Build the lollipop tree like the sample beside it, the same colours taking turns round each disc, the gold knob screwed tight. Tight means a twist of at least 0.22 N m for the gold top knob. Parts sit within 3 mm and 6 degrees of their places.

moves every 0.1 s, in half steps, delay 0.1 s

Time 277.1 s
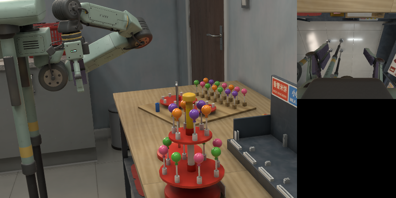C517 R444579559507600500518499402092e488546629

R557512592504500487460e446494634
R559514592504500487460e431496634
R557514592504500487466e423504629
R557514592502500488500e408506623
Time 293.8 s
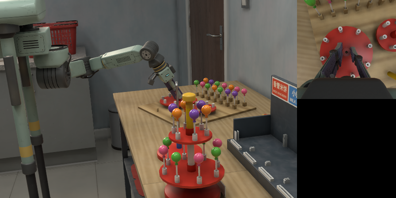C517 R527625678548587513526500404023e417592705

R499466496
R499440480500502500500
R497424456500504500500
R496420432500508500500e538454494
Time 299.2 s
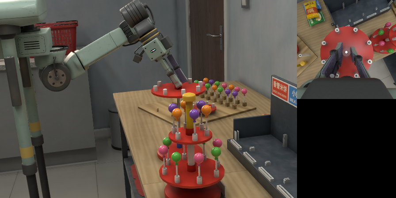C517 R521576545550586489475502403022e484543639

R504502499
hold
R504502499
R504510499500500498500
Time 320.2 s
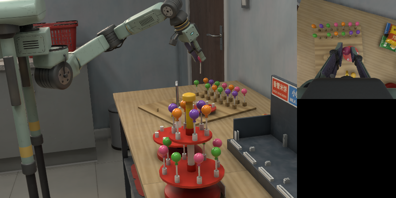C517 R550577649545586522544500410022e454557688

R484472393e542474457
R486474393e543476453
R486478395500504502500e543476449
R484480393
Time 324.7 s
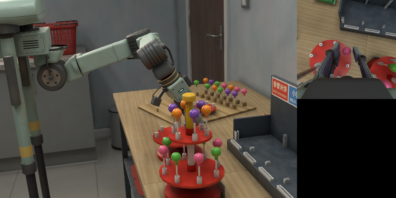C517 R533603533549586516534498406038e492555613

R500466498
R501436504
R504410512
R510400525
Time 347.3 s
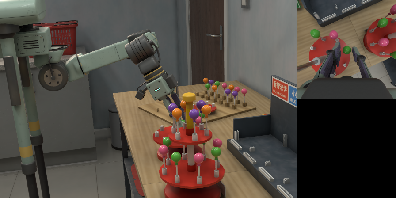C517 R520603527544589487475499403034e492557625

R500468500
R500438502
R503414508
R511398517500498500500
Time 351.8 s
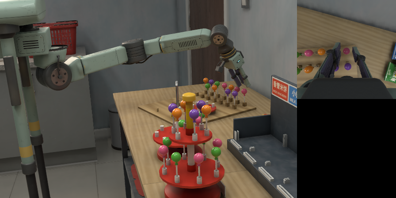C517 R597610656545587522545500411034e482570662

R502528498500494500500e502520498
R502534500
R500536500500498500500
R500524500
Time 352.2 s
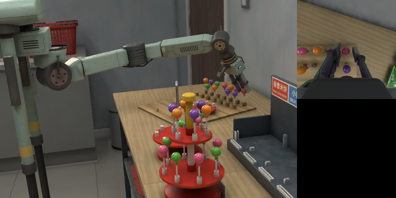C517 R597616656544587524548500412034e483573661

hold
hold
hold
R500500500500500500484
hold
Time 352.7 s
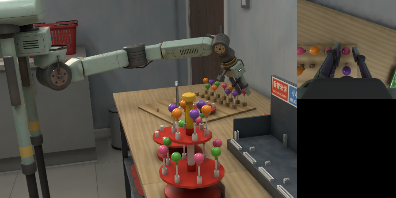C517 R597618656544587524549500413034e483574662

hold
hold
hold
hold
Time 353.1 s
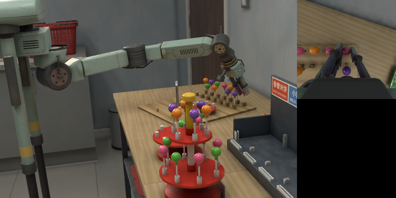C517 R597618656544587524549500413023e483574662

R500490500500500500495
R500470500
R496446499
R489430496500502500500
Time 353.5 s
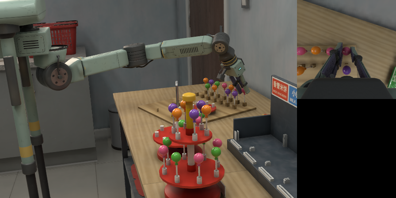C517 R597616656544587524549500413022e483573661

R470422490500504500500
R448420480500508500500
R429428470500510500500
R419436460500512502500e453474552
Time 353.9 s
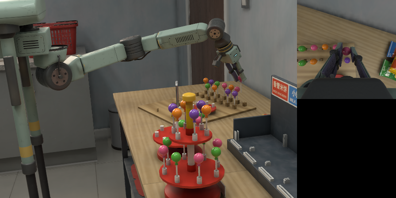C517 R591600654545586523546500411022e479565666

R414448454500514502500
R413456449498514502500
R415460446498514502500
R414462440498514502500
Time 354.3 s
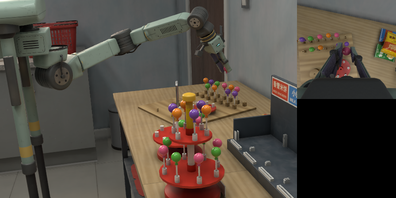C517 R574588644547586519537500407022e469560676

R415466436500514502500
R416470430500514502500
R420474427498514502500e487490508
R422476425498514502500
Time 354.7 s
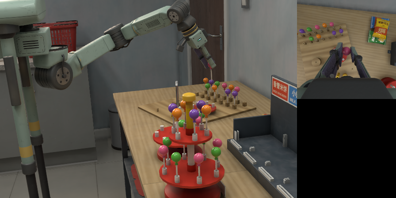C517 R556581631549586515528501404022e463555681

R425478422500514502500
R426480416500516502500
R430482414498516502500
R434486411498516502500
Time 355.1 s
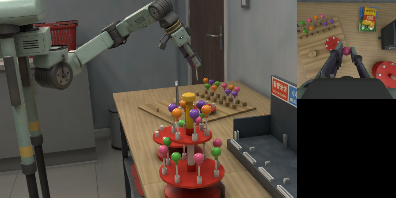C517 R540576615550586509517501401022e462552680

R437488406500516502500
R443490406500514500500
R445494403498514500500e532484457
R448496401498516500500e537486450
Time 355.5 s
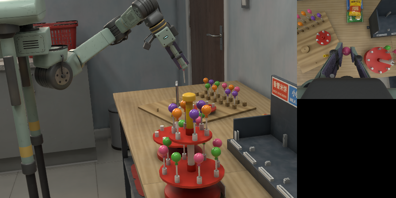C517 R527573596550586504506501400022e465547674

R452498400500516502500e536482444
R456502397500516502500e535478436
R460506397498516500500e534482432
R464510394498516500500e535484426
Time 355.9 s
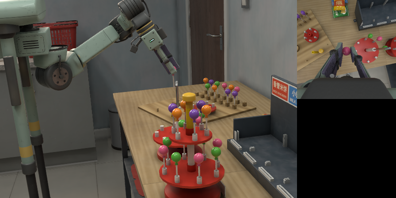C517 R516573575550587499495501400022e473543662

R470514395500514500500e535488422
R476520394498514500500e544510416
R480528396498514500500e549532414
R485538399498514500500e541532413
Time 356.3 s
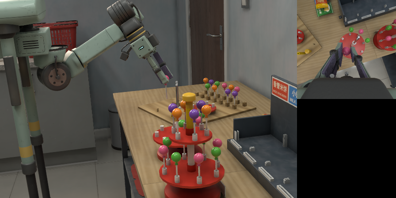C517 R510576552549587493485501401022e481541645

R489552413500512500500
R493568430500510498500
R498568458498508498500
R499556482
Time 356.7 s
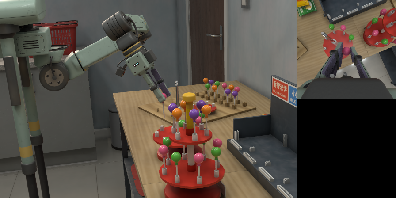C517 R507586534549587489477501403022e488546629

R500534498
R500516502
hold
hold
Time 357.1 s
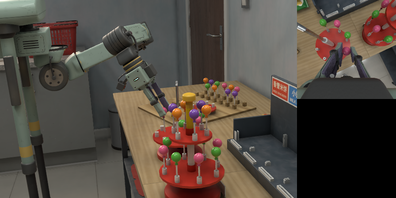C517 R507595531549586487475500403022e489550629

hold
R500500500
R500506500500500502500
R500516502501500506500
R500524502501498508500
R500530502501498506500
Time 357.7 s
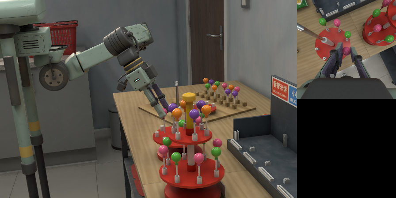C517 R507595531548587487475500403022e489551629

R500530500
R500528500
R500520500
R500510500
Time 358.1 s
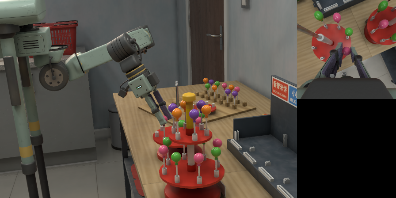C517 R507602532545589488475500403022e490554629

R500502500500500502500
hold
hold
hold
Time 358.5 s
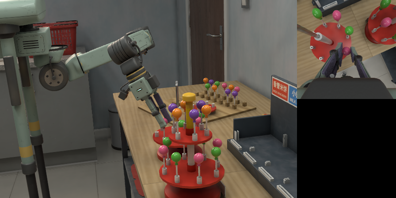C517 R507603532544589488475500403022e491554629

R500500500500500500512
hold
hold
hold
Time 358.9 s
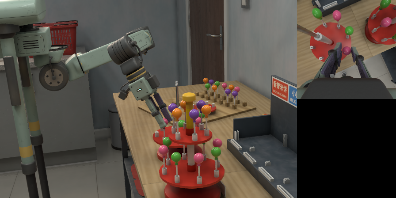C517 R507603532544589488475500403032e491554629

hold
hold
R500488500
R500466500
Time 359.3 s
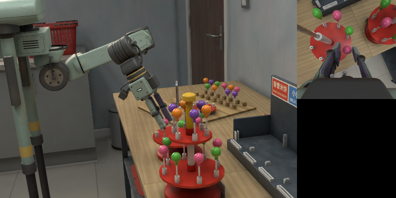C517 R507603532544589488475500403034e491554629

R500446514e492482511
R502436538500496498500e486478530
R506442566500492498500e482480555
R510454592500488500500e477488576
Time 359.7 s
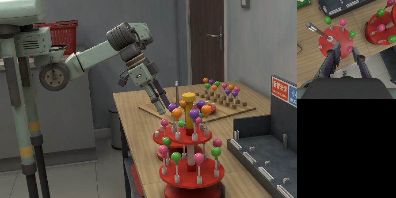C517 R507592537545588489477499403034e489551632

R514466605500488500500
R517476613502486500500
R521482612502486500500
R523488610500486500500
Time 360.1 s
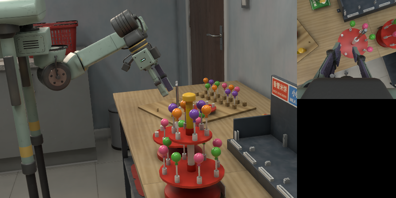C517 R510585559546588493486499401034e483549649

R525492613500486500500
R525492613502486500500e454522582
R527494609502486498500
R531498611502486498500
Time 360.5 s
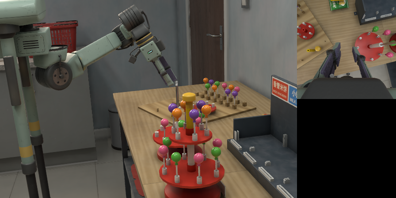C517 R516583582547588497496499400034e473552668

R533498612502486500500
R533500610500486500500
R535502610500486500500
R537504608502486498500e454530545
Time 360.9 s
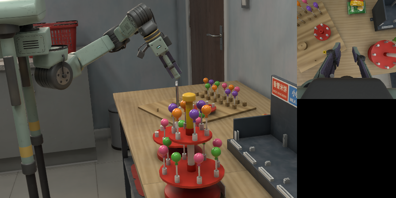C517 R522583606548588502505499400034e462557682

R539504609502486498500
R538506605502486500500
R540508605502486500500
R544508604502486498500
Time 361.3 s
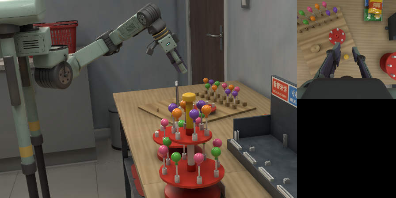C517 R531584628548588507515500401034e452563691

R544510604500486498500
R546512604500486498500
R548516602502486498500e485516510
R550518602502486498500e491518507
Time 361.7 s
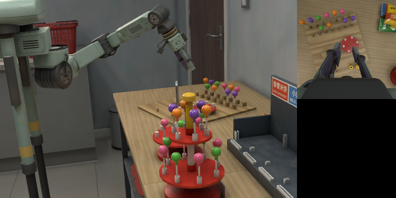C517 R540586651548587512525499403034e446566695

R551520597502488500500e500516502
R553522597502488500500e506516499
R555528595502486498500
R554536591502486498500
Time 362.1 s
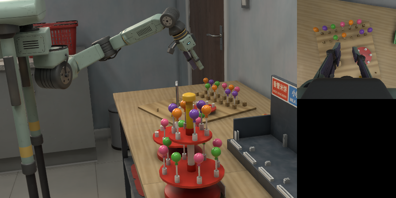C517 R551591672546587516534500406034e446570696

R551546579502488498500
R542558560502492498500
R528560536502494498500
R514554514
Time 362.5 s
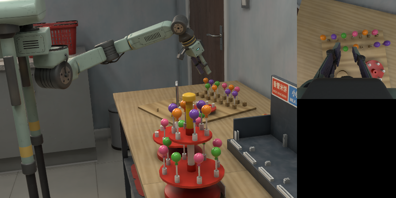C517 R560601687545587520541500409034e448574695

R504534499
R499516496
hold
hold
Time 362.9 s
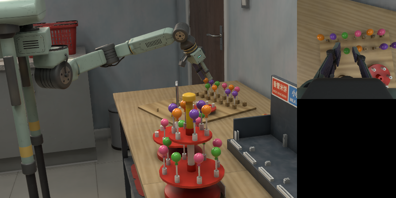C517 R561607688546586521542500409034e448578695

hold
R502508500498496500500
R502514500498492500500
R502518502500488500500
R502518502500486500500
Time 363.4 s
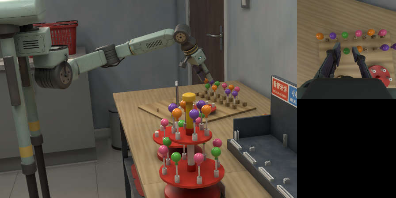C517 R562609688545587522545500411034e449578695

R502526500
R500534500500496500500
R500534500
R500528500e500520500
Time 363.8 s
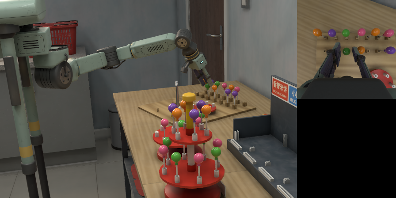C517 R562615688543587525550500414034e450580695

R500516500
hold
hold
R498500500500500500484
hold
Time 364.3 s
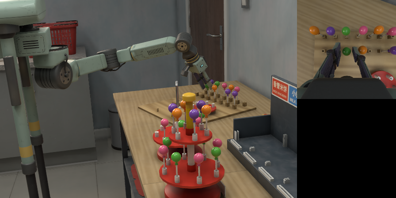C517 R562618688543587525550500414034e449583695

hold
hold
hold
hold
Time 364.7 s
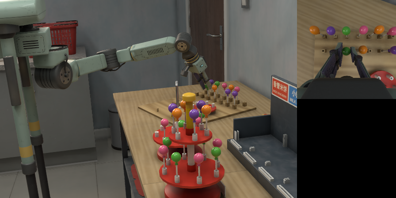C517 R562618688543587525550500414023e449583695

R500496500500500500495
R500478500
R500456498
R494436485500502500500
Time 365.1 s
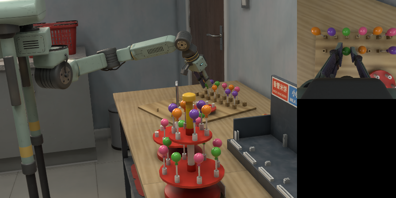C517 R562615688544587525550500414022e449582695

R487428468500504500500
R477432443500508500500
R467438418500512500500e496478501
R459450405500516502500
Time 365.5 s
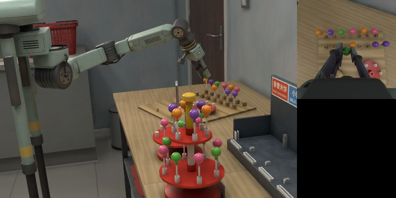C517 R558601679545586523547500412022e449575695

R458458399498516502500
R458466399498516502500
R458470397498516500500
R455472394500518500500
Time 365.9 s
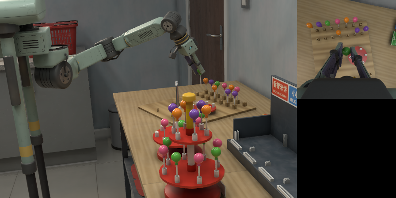C517 R549593658547587518536500407022e449570694

R455474394500516502500e518486487
R456478396498516502500e526488482
R457480393498516500500e527486480
R457480393500518500500e533484475
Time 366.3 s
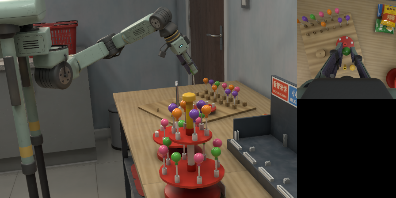C517 R540587636549587512525500403022e452567692

R455484392500518502500e534480472
R455484392498518502500e534472469
R455486392498516500500e523446466
R455488390498516500500e524444462
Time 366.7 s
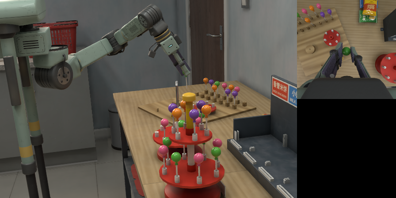C517 R532584617550587507514500401022e459562686

R453488392500518500500e533458454
R455490390500518500500
R455494392498518500500
R455496394498518502500
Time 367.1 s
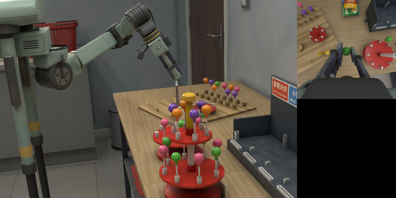C517 R521581591550586501501500400022e466552676

R456498396498518502500
R455502392500516500500e551490423
R455506392500516500500e552500419
R455512392500518500500e546496416
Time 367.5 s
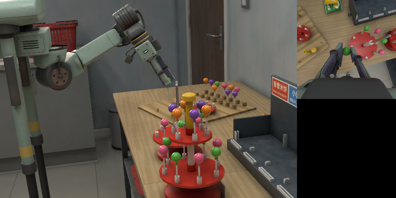C517 R511581568549587494488500401022e475548662

R458518399500516500500e536492420
R460534409498514500500
R468550424498512500500
R481554454498508500500
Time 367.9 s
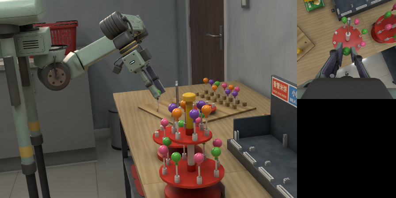C517 R502587548548587489478500402022e484547645

R494544485
R500526500
hold
hold
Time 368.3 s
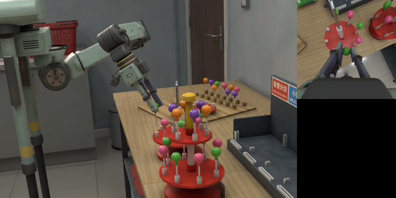C517 R501595544548587487475500403022e486550641

hold
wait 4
R500510502504502501500
R502520502507502503500
R502528500507500503500
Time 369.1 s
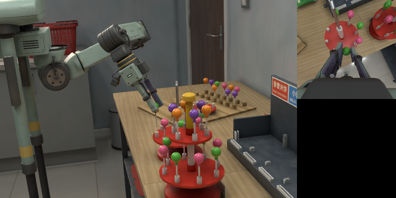C517 R501595544548587488475500403022e486550640

R500530500505500503500
R498528500
R498526500
R500516500
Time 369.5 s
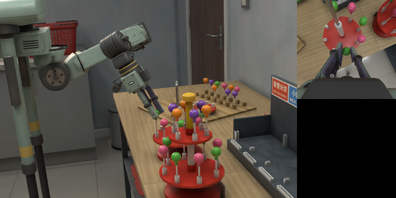C517 R501601544546588491475503403022e487551639

R500506500
hold
hold
R500500500500500500512
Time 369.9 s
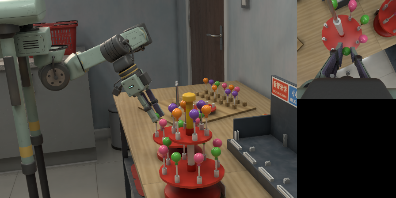C517 R501603544546588491475503403022e488552639

hold
hold
hold
hold
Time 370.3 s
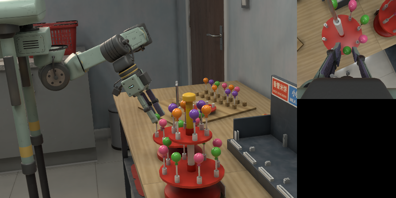C517 R501603544546588491475503403034e488552639

hold
R500488500
R500468500
R506448511500498500500
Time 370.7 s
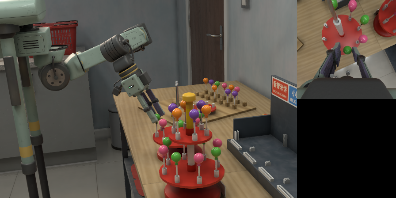C517 R501602544546588491475503403034e488552639

R517436530500496500500e486484526
R531440554500492500500
R544454576498488500500
R552466589498486498500
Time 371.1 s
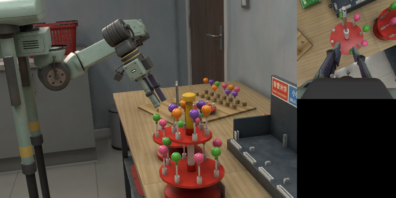C517 R503592549546588492476503403034e485548644

R555476597500486498500
R553482595500486500500
R555486597500484500500
R555490597500484500500e467518560
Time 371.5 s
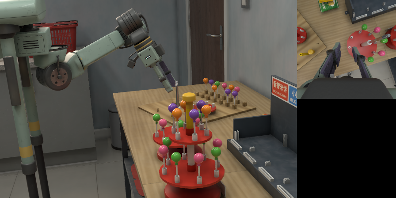C517 R515585570547588496487502401034e477550660

R555492597500486498500e468520554
R556494599500486498500e465518552
R553496597502484498500e467516548
R553500597502484498500
